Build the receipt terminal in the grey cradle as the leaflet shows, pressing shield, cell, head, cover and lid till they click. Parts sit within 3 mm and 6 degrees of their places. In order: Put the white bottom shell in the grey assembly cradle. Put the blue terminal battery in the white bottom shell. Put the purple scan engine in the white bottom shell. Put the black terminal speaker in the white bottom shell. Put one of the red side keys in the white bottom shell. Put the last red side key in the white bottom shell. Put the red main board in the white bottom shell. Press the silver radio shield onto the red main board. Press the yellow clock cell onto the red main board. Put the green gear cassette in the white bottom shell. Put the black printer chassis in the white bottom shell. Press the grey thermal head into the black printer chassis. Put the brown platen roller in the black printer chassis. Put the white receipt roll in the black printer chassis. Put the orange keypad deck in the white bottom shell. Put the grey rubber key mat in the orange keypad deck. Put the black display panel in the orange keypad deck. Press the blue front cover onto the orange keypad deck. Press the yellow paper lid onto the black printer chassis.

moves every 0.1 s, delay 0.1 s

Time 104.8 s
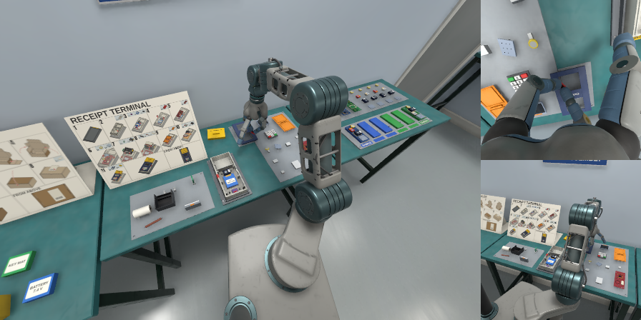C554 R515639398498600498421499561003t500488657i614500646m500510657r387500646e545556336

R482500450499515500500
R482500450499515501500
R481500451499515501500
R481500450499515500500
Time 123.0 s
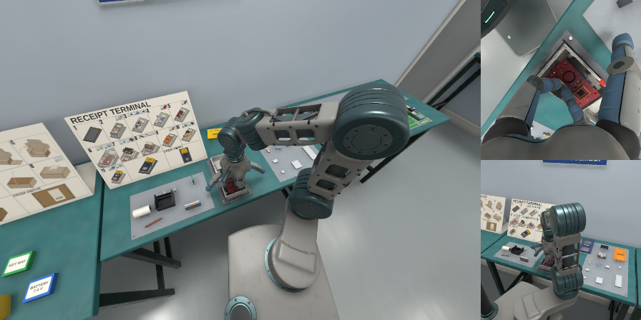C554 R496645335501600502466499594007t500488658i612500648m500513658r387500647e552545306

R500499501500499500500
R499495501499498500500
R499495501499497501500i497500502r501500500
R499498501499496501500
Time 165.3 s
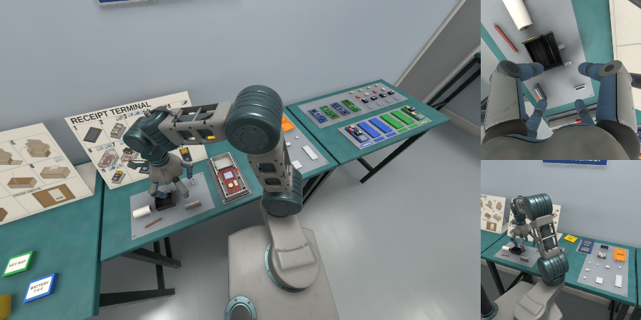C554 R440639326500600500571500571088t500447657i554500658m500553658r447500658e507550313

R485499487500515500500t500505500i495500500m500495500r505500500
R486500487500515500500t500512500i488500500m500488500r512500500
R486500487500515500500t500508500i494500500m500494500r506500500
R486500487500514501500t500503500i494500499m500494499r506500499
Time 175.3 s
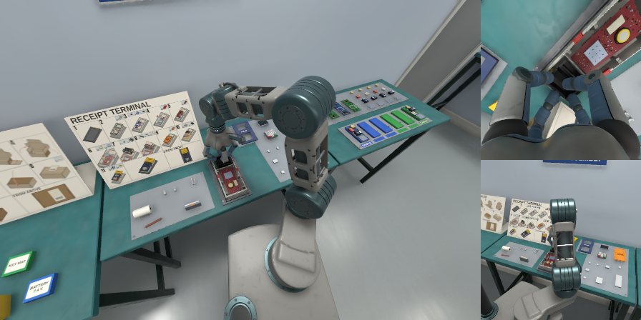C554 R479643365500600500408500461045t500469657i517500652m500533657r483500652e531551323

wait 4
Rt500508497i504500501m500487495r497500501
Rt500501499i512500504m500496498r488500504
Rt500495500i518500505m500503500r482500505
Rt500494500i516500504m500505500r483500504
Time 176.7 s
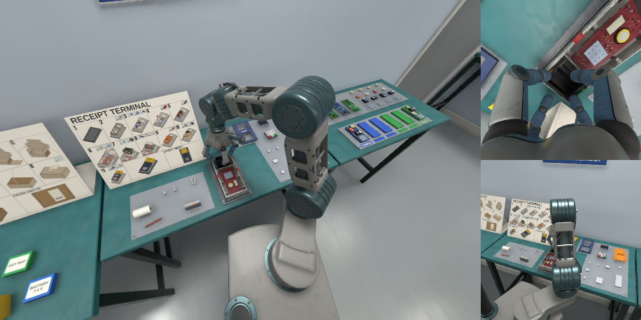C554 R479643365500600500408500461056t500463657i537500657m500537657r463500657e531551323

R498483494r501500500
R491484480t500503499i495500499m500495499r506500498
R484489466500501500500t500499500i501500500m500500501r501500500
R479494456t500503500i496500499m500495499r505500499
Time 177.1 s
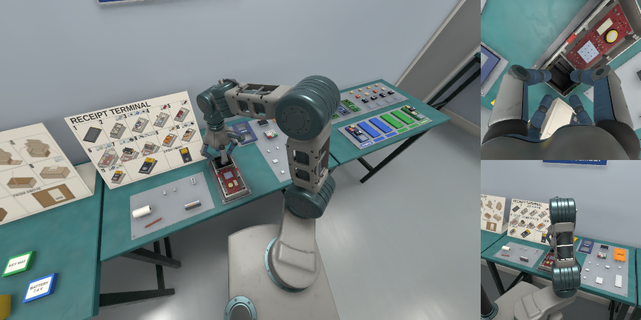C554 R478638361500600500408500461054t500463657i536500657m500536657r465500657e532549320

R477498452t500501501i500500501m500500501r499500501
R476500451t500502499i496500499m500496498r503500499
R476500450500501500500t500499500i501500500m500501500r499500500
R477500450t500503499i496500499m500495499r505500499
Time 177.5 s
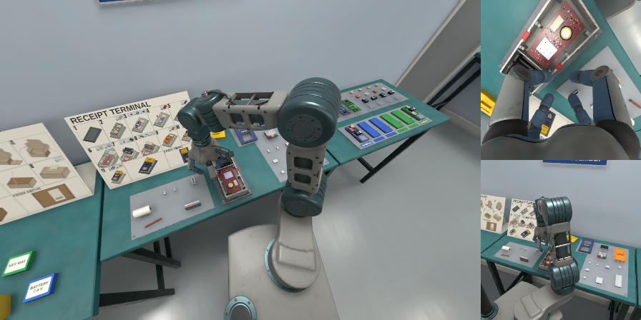C554 R468637341500600500408500462050t500465657i534500657m500534657r467500657e531547314

R477500451499501500500t500502501i500500501m500500501r499500501
R478501455t500502500i497500500m500497500r503500500
R481502460t500499501i502500501m500501501r498500501
R488505473t500500501i501500501m500501501
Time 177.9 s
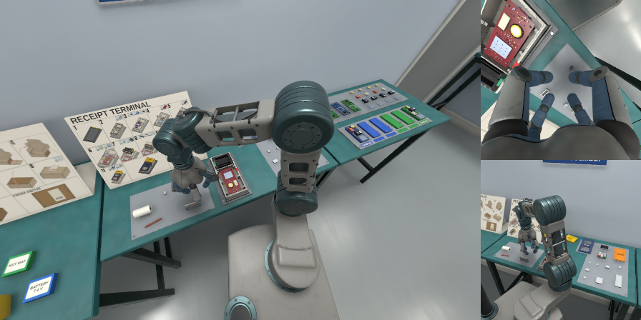C554 R459637321500600500407500464046t500467657i532500657m500532657r469500657e526547310

R494507485
R497505495m500501500
R499502498t500500499
R500500500
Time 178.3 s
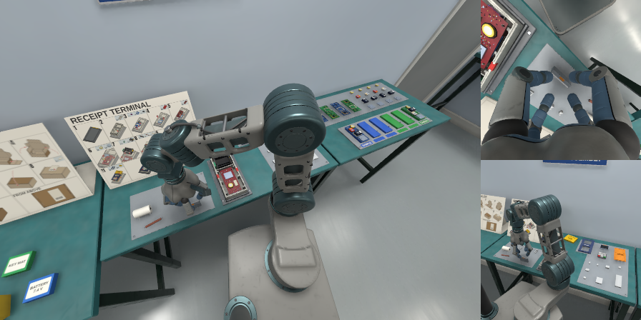C554 R455639312500600500407500463047t500467658i533500658m500533658r468500657e522547309

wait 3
R500500500
hold
hold
R501509500
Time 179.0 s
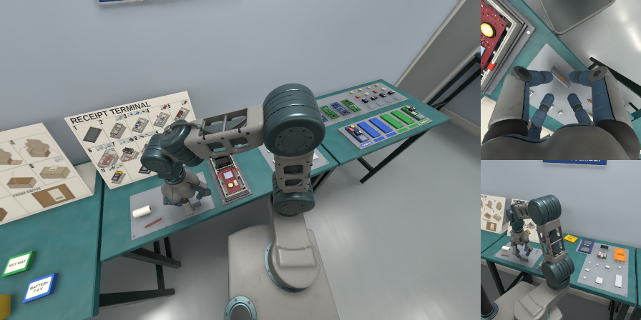C554 R455639312500600500407500463047t500467657i533500658m500533657r467500657e522547309

R501517499
R500518499
R500514500
R501507500
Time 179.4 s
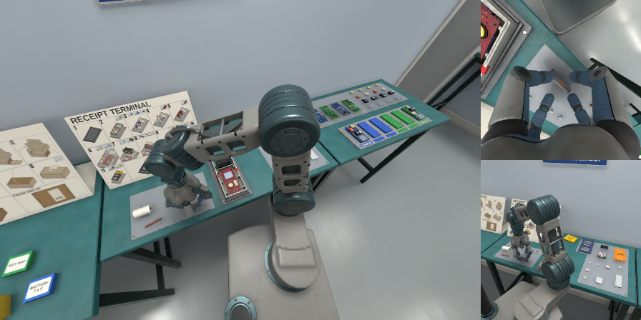C554 R455645312500600500407500463047t500467657i533500658m500533657r467500657e520548309

R501502500
hold
Rt500505501i494500500m500495500r505500500
Rt500509501
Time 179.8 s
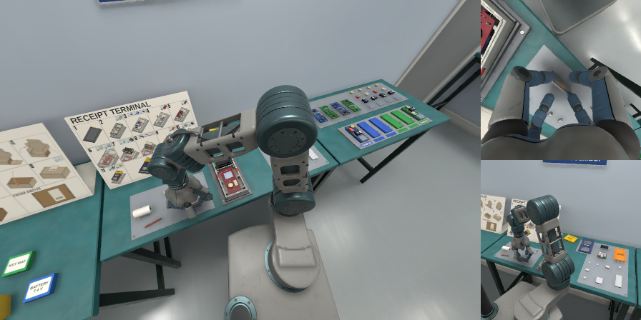C554 R455647312500600500407500463047t500467657i533500658m500533657r467500657e519548309

Rt500505500i494500500m500495500r505500500
Rt500506499i495500500m500495500r505500500
Ri497500499m500496499r503500499
Rt500507497i493500496m500491496r507500497
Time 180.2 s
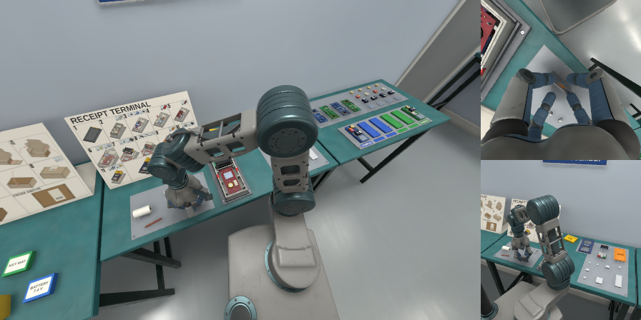C554 R455646312500600500407500463038t500473658i526500658m500530658r473500657e519548309

Rt500510496i489500494m500486494r511500495
Ri489500495m500485494
Rt500510496i493500497
Ri497500499
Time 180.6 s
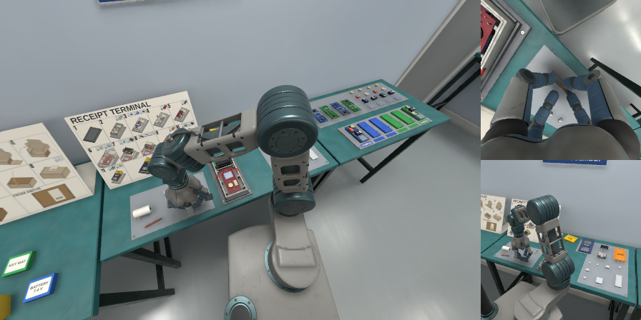C554 R455646312500600500407500463038t500473658i518500654m500530658r481500654e519548309

hold
hold
R500493500
R500483500
R500473501
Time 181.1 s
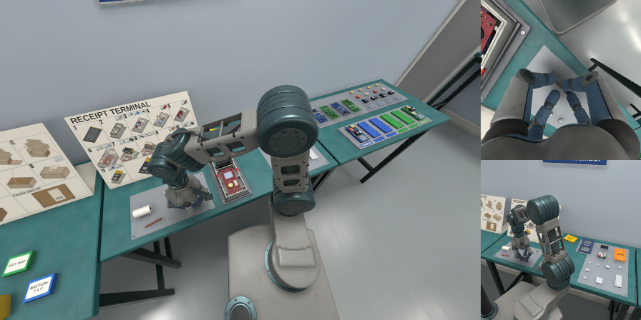C554 R455645312500600500407500463038t500473658i514500652m500530658r485500652e520548309

R503469505
R510472517
R518478529
R525488538
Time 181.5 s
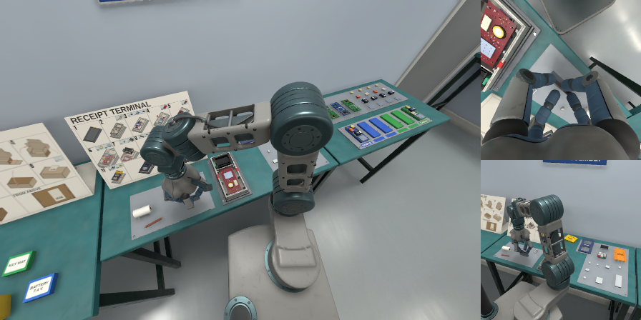C554 R457634316500600500407500463038t500473658i514500652m500530658r485500652e526546310

R527496542
R528500544501499499500
R528500544
R528500544500499500500
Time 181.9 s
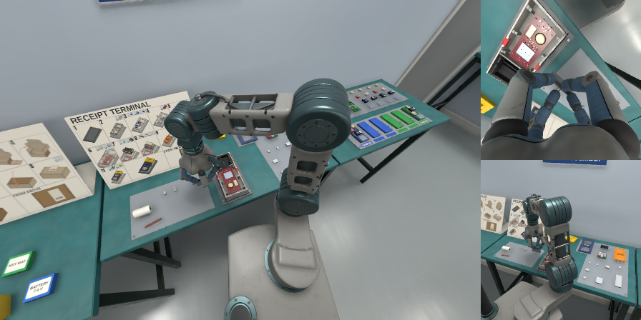C554 R468631333500600500407500463038t500473658i514500652m500530658r485500652e534546311

R528501543
R525503540
R521506533
R513510520
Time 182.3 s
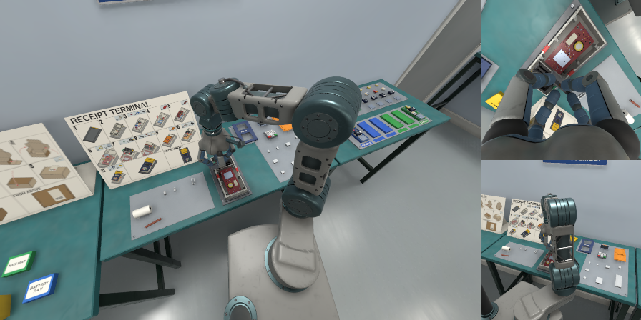C554 R479631349500600499408499462038t500473658i514500652m500530658r485500652e538546314

R505512508501499500500
R501509501
R500504500
hold
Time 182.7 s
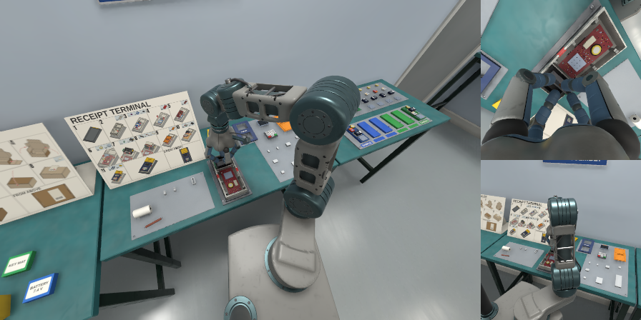C554 R483635357500600500408500461038t500473658i514500652m500530658r485500652e538547316

hold
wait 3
R500501500
R500503500500501500500
R500504500
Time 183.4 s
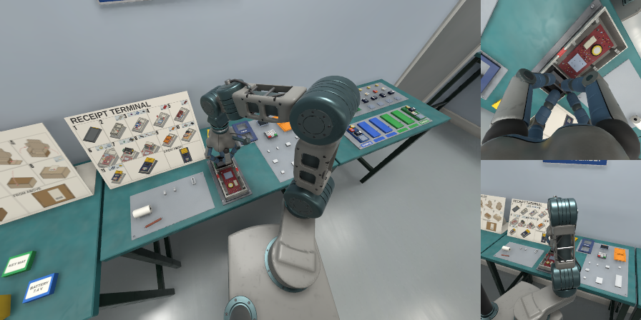C554 R483636357500600500408500461038t500473658i514500652m500530658r485500652e538547316

R499505500
R500505499
R500505499
R500505500
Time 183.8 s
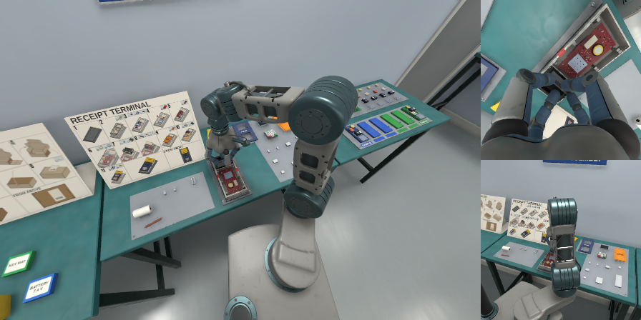C554 R483638356500600500408500462038t500473658i514500652m500530658r485500652e537547316

R500506500
R500506500
R500505500
R500506500
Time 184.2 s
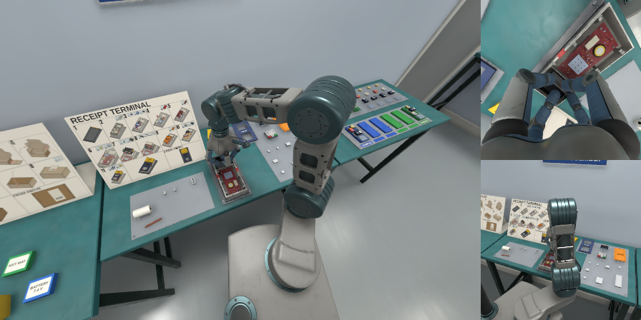C554 R483640356500600500408500462038t500473658i514500652m500530658r485500652e537547317

R500506500
R500505500
hold
hold
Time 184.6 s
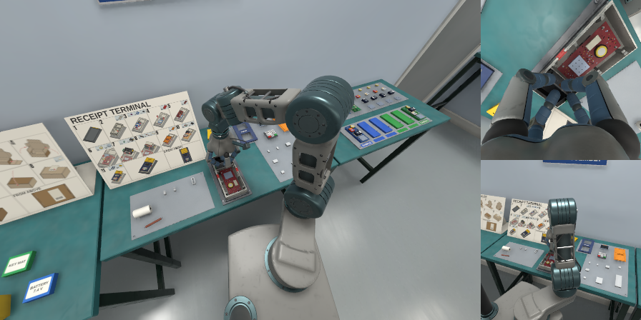C554 R483642356500600500408500462038t500473658i514500652m500530658r485500652e536548317

hold
R500500500
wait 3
Ri501500501m500486494r499500500
Rt500504497i507500502m500491496r493500502
Rt500497499i515500505m500499499r486500504
Rt500493500i518500505m500503500r483500505
Rm500504500r488500503
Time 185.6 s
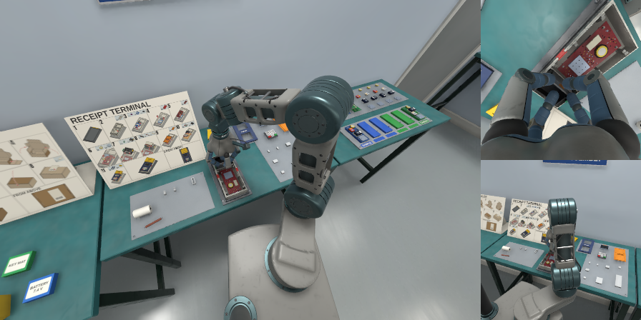C554 R483642356500600500408500462039t500472657i520500654m500530657r479500654e536548317

hold
hold
hold
hold
hold
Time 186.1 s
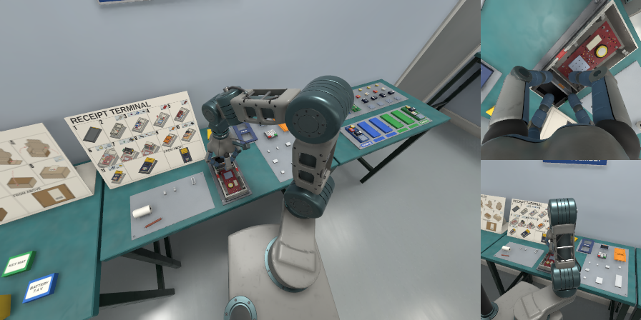C554 R483642356500600500408500462048t500466657i533500658m500533657r467500657e536548317

R500498500
R500496500t500506500i494500500m500495500r506500500
Rt500512500i488500500m500489500r512500500
Rt500512500m500489500
Rt500502499i496500499m500496499r503500499
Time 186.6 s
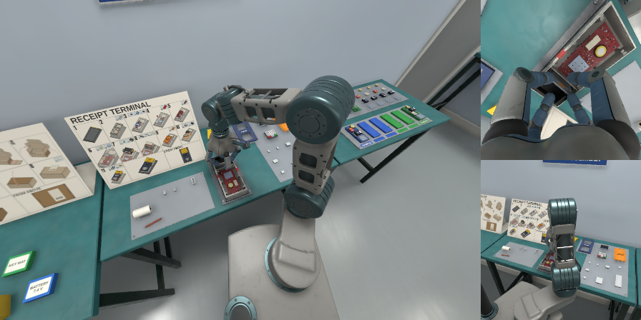C554 R483641356500600500408500462038t500472658i528500658m500529657r472500657e536547317

Rt500505498i491500497m500492497r508500497
Rt500502499i498500499m500499499r502500499
Rt500505499i494500498m500494498r506500498
Rt500506498i491500496m500491497r509500497
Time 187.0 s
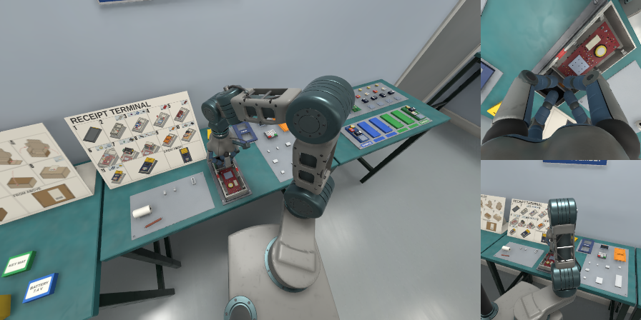C554 R483641356500600500408500462022t500480656i519500656m500521656r480500656e536548317

Rt500507497i489500495m500490495r510500495
Rt500497502i505500503m500503503r496500503
Rt500497502i504500502m500504502r496500502
Rt500494503i508500504m500508504r492500504
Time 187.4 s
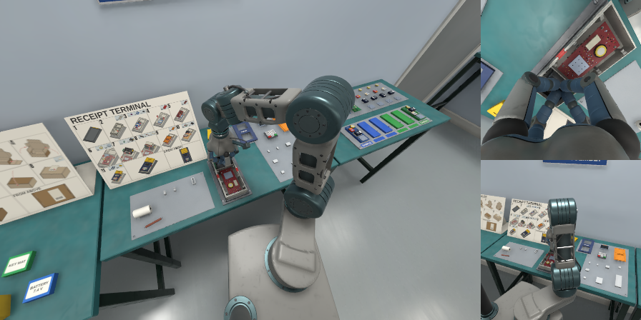C554 R483641356500600500408500462009t500486654i511500653m500513653r488500653e537548317

Rt500497501m500504502r496500502
Rt500498501m500502502
hold
hold
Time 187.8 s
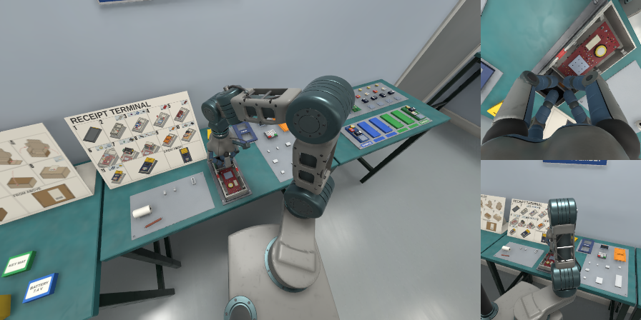C554 R483641356500600500408500462023t500479657i520500657m500521658r480500657e537548317

R500502500
R500504500
R500505500
R500506500
R500508500
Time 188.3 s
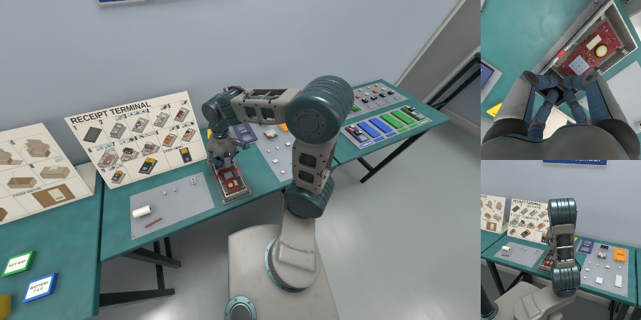C554 R483642357500600500408500462023t500479658i520500657m500520658r480500657e536548317

R501508499t500501500
R501508500
R500507500
R500507500
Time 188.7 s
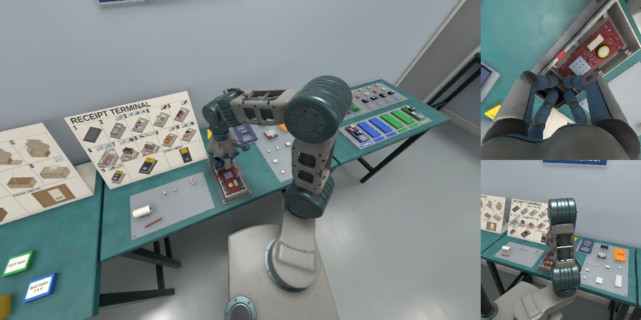C554 R483644357500600500408500462022t500479658i520500657m500520658r480500657e536548318

hold
hold
R500502500
R500496499
R500492499
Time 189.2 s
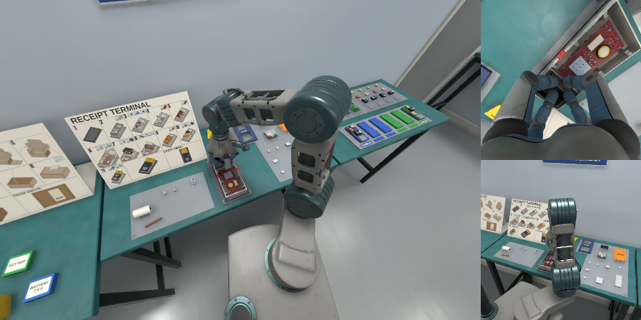C554 R483644357500600500408500462022t500479657i520500657m500520657r480500657e535548318

R501490500
R501494500
hold
hold
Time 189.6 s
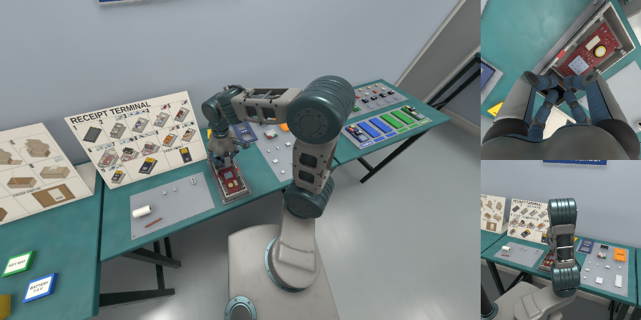C554 R483640356500600500408500462022t500480658i520500657m500520658r480500657e537547317

hold
Rt500496501i506500502m500504501r494500502
Rt500479506i532500507m500521506r477500506
Rt500453506i563500503m500545506r432500502
Rt500446501i580500489m500553502r414500487
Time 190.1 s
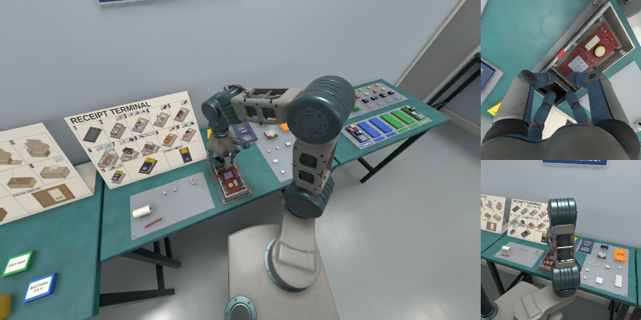C554 R483640356500600500408500462048t500466662i538500663m500533662r465500662e537547317

Rt500454495i565500481m500541498r424500474
Rt500472493i545500477m500533493r456500476
Rt500486495m500521494
Rt500494498i512500491r492500494
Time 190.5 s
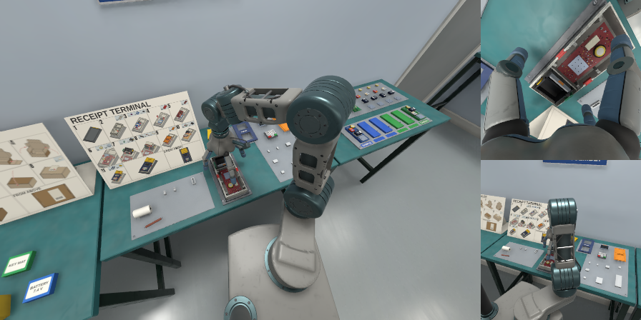C554 R483640356500600500408500462156t500410659i615500645m500585660r381500642e537547317

Ri506500495
R498500499t500501500m500501499
R495500496
R491500492500499500500t500502501m500497501
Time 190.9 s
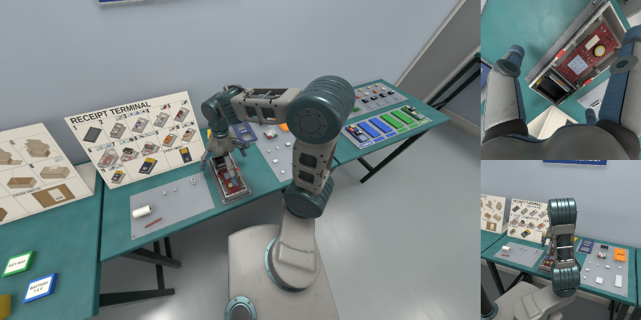C554 R483640356500600500408500462161t500407657i624500638m500593658r376500638e537547317

R488500488t500505502i498500501m500491503r502500502
R485500485500499500500t500505500i500500499m500495500r501500500
R483500484500498500500t500503499i501500499r500500499
R482500483t500503499i501500499m500501499r499500499
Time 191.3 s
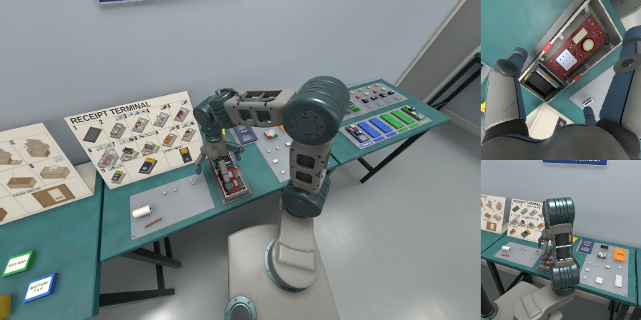C554 R477640351500600500408500460155t500413658i623500638m500586659r377500639e534547316

R482500483500499500500t500503501i499500501m500495501r501500501
R482500483500498500500t500504500i500500501m500496500r499500500
R482500483t500503499m500491499
R482500483500499500500t500509499m500491499
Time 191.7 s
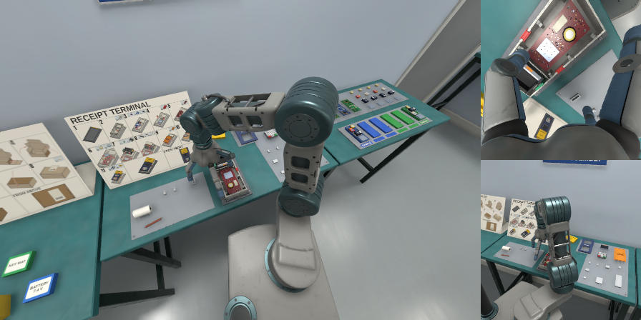C554 R469640343500600500409500458147t500417658i624500638m500583658r376500638e530547315

R482500484500498500500t500501500m500501500
R482500484t500506501i498500501m500494501r502500502
R482500483t500505500i500500499m500496500r501500500
R482500483499498500500t500510499i501500499m500490499
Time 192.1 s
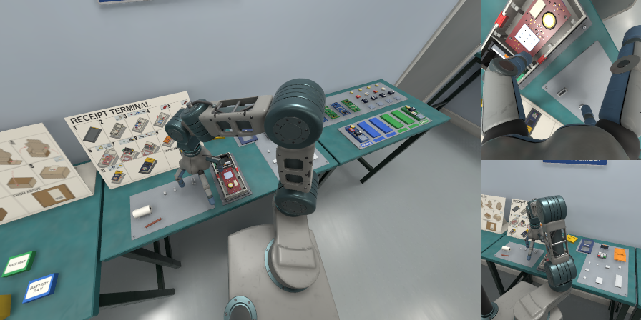C554 R461640336500600500410501456135t500423658i623500639m500576658r376500639e525548314

R482500483t500509499m500491499r499500499
R482500483500499500500t500510500m500490500
R482500483500499500500t500504500i499500501m500496500
R482500483500498501500t500507500i495500505m500491500r504500504
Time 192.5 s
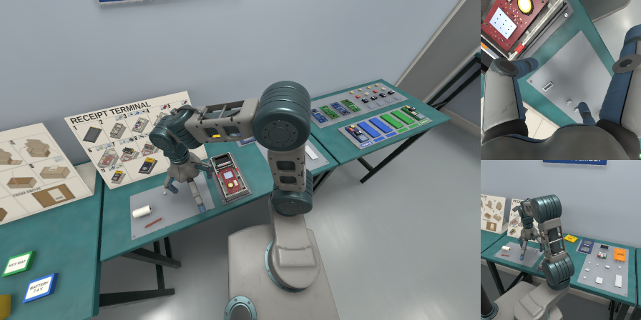C554 R454640329501600500411501455112t500435657i625500638m500565658r376500638e519548313

R482500484500498501500i500500501m500496500r500500501
R483499483t500505500m500496500
R482500483500499500500t500505500m500495500
R482500483500498500500t500505500m500490500r499500499
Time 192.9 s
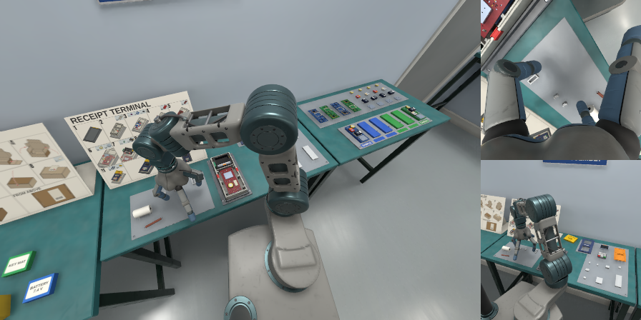C554 R446640321500600500412500453101t500441657i623500639m500560658r377500639e513549312

R482500484t500505500m500495500
R482500483500498500500t500505500m500495500
R482500483t500505500m500495500
R482500483500499500500t500501500m500498500
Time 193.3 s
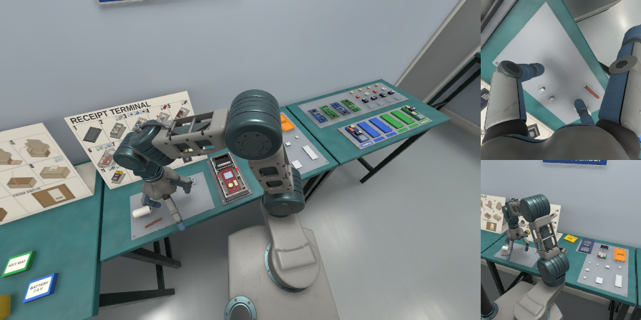C554 R438640314500600500413501450087t500448657i624500639m500553658r376500638e506550309

R482500484500499501500t500504500i499500501m500493499r501500501
R482500483500498501500t500505500i500500499m500495500r500500499
R483500483t500502500m500498500r500500499
R482500483500498500500t500504499i499500501m500493499r501500501
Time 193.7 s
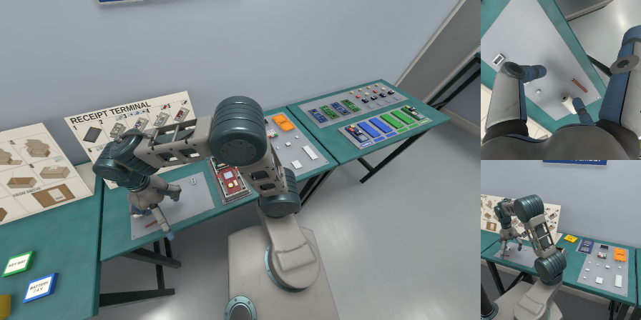C554 R430640307500600500414500449076t500453657i623500639m500547658r377500639e499552307

R482501483t500505500i501500499m500495500r499500500
R483502484499499500500t500511500m500488500
R485503486499499500500t500511500i501500499m500489500
R489506489500499500500t500501500m500498500
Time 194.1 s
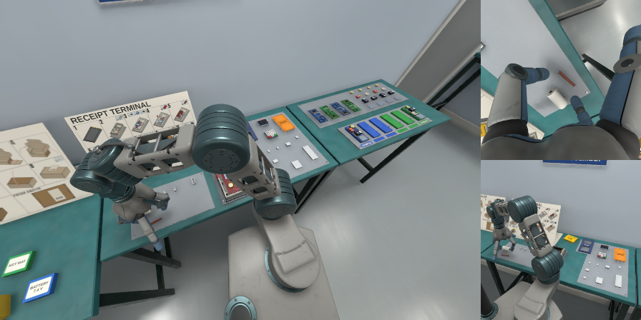C554 R423641300501600500415500447059t500461657i624500638m500539658r376500638e492554304

R493510493t500504499i498500502m500493498r502500501
R497510498t500501500i500500501m500499500r501500500
Rt500505499i498500502m500493498r502500502
R501502500t500506498i493500506m500490497r504500503
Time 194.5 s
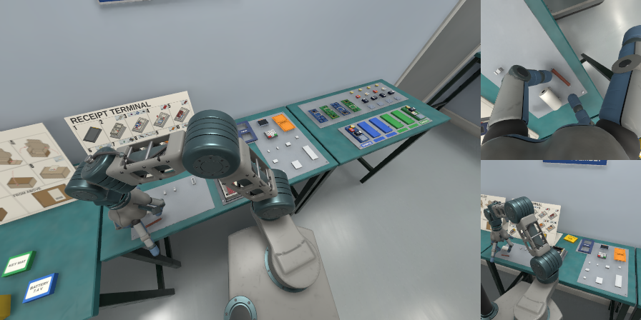C554 R420644297501600500416501447050t500465657i623500639m500533657r377500639e488555302

Rt500499500i501500499m500500501r499500499
R500500500t500502500i499500500m500497500r500500501
Rt500498501i504500497m500503501r497500498
Rt500503500i499500501m500496499r501500501
